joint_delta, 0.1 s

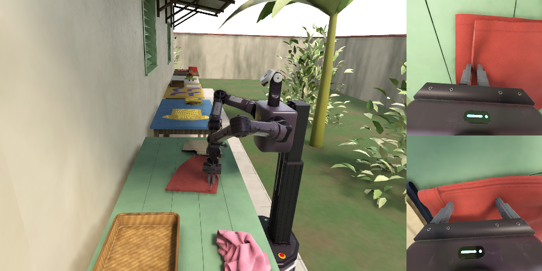R joints 105 30 -124 115 -61 1 -1, 398 -121 817, 0 0 -100, 13 99 0, 100. L joints 108 30 -129 111 -57 3 66, 431 138 816, 3 0 -100, 98 -18 3, 13. Torso joints 680. Base. Camera 591 1486 1625, -7 -93 -35, -100 6 3

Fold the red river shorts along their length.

R498502499499504498497499 L498497501492500504496496 B500500500
